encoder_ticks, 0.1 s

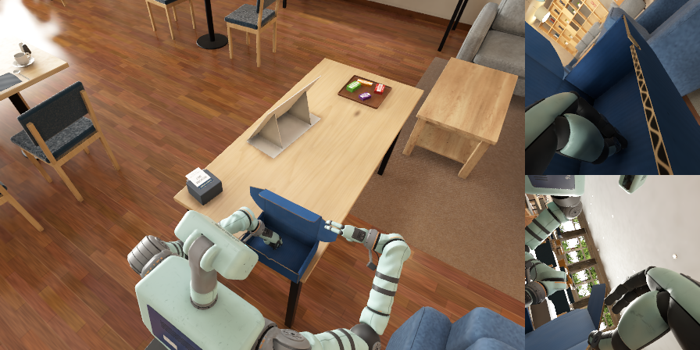R joints 49 40 2 90 157 -102 -47, 510 -160 255, 18 80 -57, -41 59 70, 33, tips 13 16 104, 18 63 105, 3 62 105. L joints 32 20 -23 114 75 -92 6, 453 25 13, 7 -17 -98, -38 91 -18, 0, tips 10 -40 102, 16 -37 104, 4 -40 103. Torso joints 177. Base. Camera -91 -295 1195, 54 37 -76, 57 -82 -1
2606,2498,2073,3076,3835,885,1510,33,13,16,104,18,63,105,3,62,105,2417,2272,1792,3344,2905,1002,2118,0,10,-40,102,16,-37,104,4,-40,103,177,0,0,2048

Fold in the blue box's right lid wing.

2585,2545,2071,3065,3834,898,1564,27,13,19,104,18,59,105,3,57,105,2411,2268,1789,3334,2896,1009,2105,1,14,-50,98,16,-31,101,4,-36,102,176,0,0,2048
